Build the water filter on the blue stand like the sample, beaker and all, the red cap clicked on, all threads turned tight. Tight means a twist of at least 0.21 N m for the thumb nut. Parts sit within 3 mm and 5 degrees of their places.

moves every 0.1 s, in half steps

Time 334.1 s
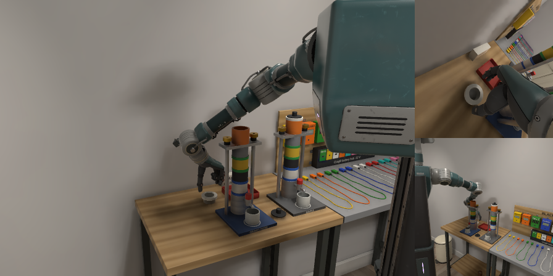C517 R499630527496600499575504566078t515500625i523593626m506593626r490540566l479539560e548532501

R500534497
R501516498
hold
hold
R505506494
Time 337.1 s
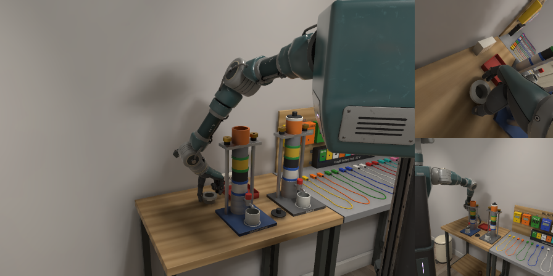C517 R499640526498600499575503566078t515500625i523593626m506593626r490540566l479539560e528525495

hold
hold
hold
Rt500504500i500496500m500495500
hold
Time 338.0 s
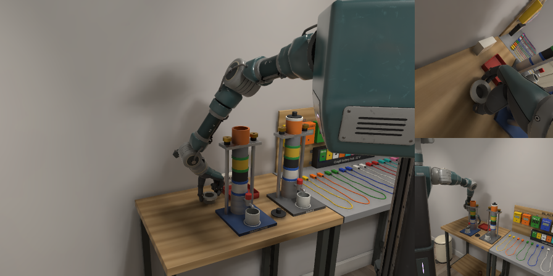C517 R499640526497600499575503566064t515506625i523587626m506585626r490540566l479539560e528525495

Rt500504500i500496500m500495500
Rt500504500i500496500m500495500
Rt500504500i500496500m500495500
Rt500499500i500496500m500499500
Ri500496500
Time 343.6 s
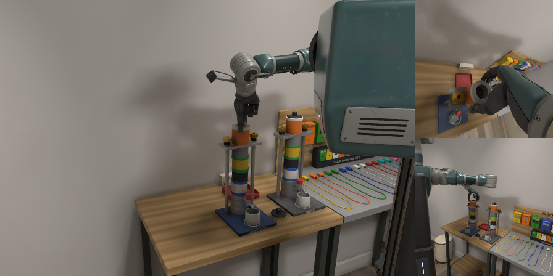C517 R526564504497600499519501598059t515507624i524582625m506581625r490542556l478542551e602509502

R501482498t500493500i500509500m500510500r500500503l500499503
R502468501t500495500r500499504
R504458508t500498500r500498507l501498506
R507456513l500499503
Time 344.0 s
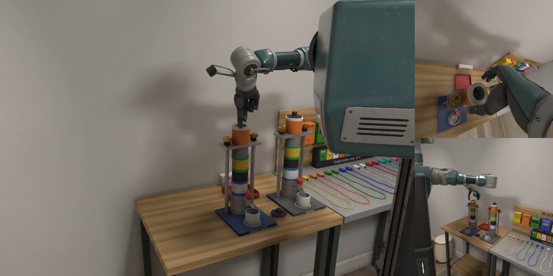C517 R527559505497600499519501598073t515502624i524590625m507590625r490541560l478541554e603509501

R516464518500502500500r500500504l500500503
R526476518500504500500r500500502l500500502
R545490523500506500500r500500502e551504471
R560500524500506500500l501499502e567494461
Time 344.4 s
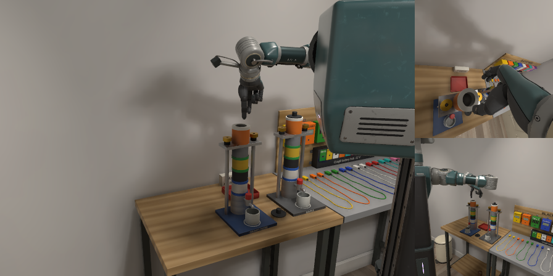C517 R532554509497600499521501598073t515503624i524590625m507591625r490541564l478540558e609511498

R563516517502508501500r500500502l501499502e568474459
R558534505502508501500
R550562488501508498500
R544588476501508498500
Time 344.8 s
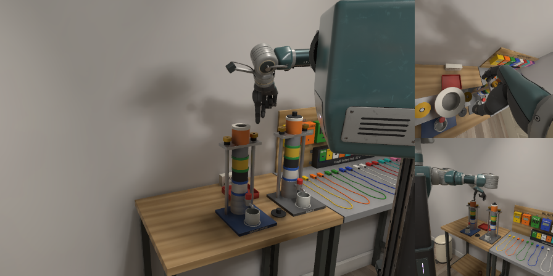C517 R544561512496600500526501596073t515503624i524590625m506591625r490540566l479539560e621507491

R536606464500508500500
R531612458500508500500
R525612456500508500500
R523612457500508500500e443488539
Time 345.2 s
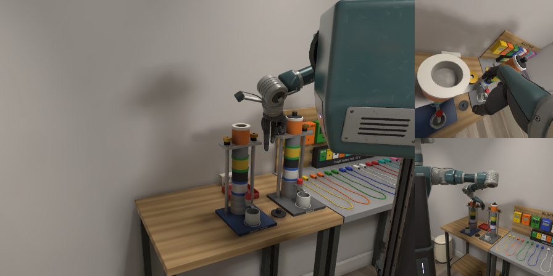C517 R550583504497600500532501595073t515503624i524590625m506591625r490540566l479539560e619503493

R525608461500510500500e420484549
R527602463500512500500e404492551
R526594467500514500500e403504546
R524584473500514500500e412520538
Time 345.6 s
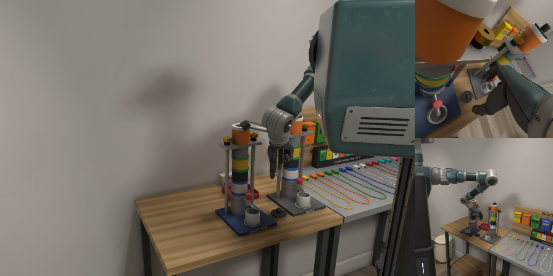C517 R555604497497600499539502592073t515503624i524590625m506591625r490540566l479539560e600502503

R520568485500510500500e433524524
R515556494500506500500e450522514
R512558507e457524509
R512568514e457528507
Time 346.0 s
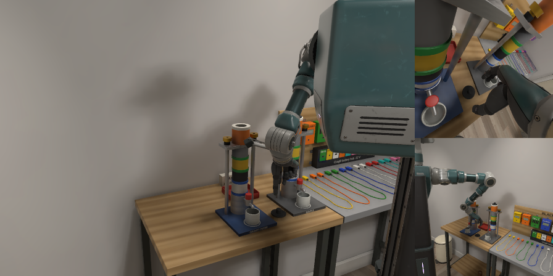C517 R558618496497600499544502590073t515503624i524590625m506591625r490540566l479539560e588507507

R511574519e456538504
R510570516
R507556511
R503538505500502500500
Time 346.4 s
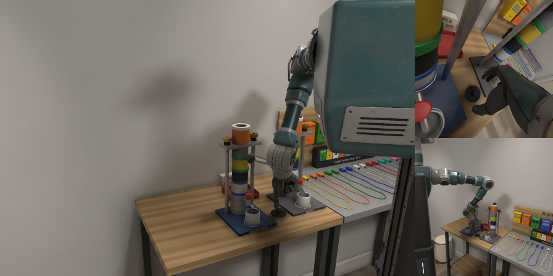C517 R560632499497600499544503590073t515503624i524590625m506591625r490540566l479539560e580515507

R502518501
R501506498
hold
hold
R501500498500498500500t500503500i500497500m500497500
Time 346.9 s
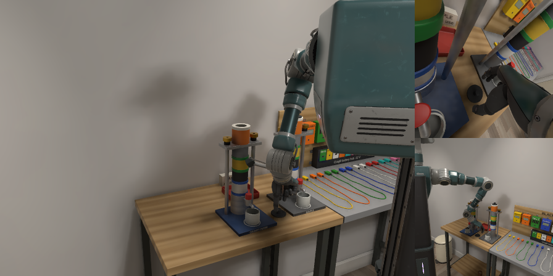C517 R560635499497600499545503589073t515503624i524590625m506591625r490540566l479539560e578517507

R500504500t500508500i500492500m500492500
R502514501t500512500i500488500m500488500
R501522498t500511500i500488500m500488500
R501524496t500511500i500494500m500490500
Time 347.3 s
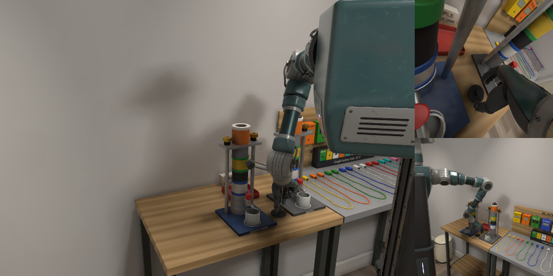C517 R560637500497600498544503590051t515513625i524579625m506580625r490540566l479539560e576519507

R500520497t500503500i500495500m500495500
R500512497t500502500i500496500m500497500
Rt500499500i500499500m500499500
Rt500506499i500498499m500496499r500500499l500500499
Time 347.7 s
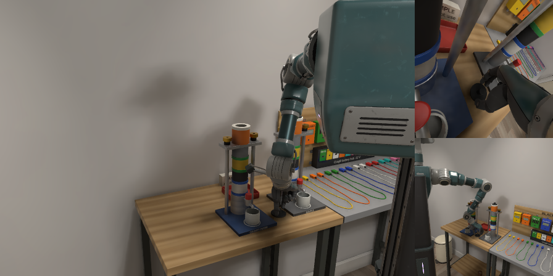C517 R560640500497600498544503590041t515518625i524574625m506574625r490540566l479539560e574521507

Rt500502500i500499500m500499500l500500499
Rt500505500i500497500m500498500
Rt500501500i500499500l500500501
Rt500504500i500495500m500495500r500500501l500500501
Rt500504500
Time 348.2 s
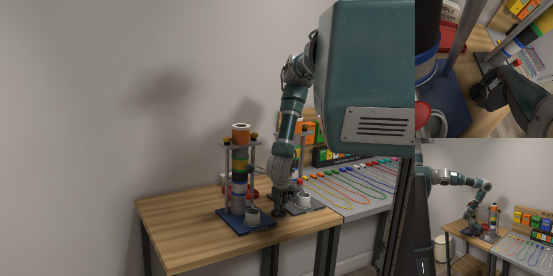C517 R560640500497600498544503590033t515523624i524571625m506571625r490540566l479539560e574521507

Ri500496500m500495500
Rt499504500i500496500m500495500
R501500498t499504500i500496500m500495500
Rt500504500i500496500m500495500
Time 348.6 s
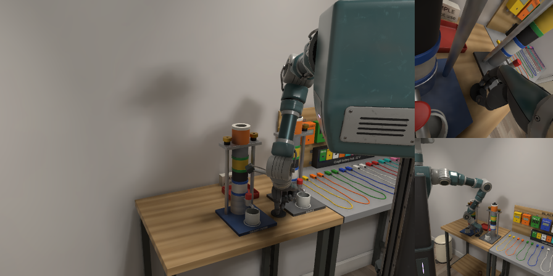C517 R560640500497600498544503590022t515528624i524566625m506564625r490540566l479539560e574521507

Rt500504500i500496500m500495500
Rt500504500i500496500m500495500
Rt500504500i500496500m500495500
Rt500504500i500495500m500495500
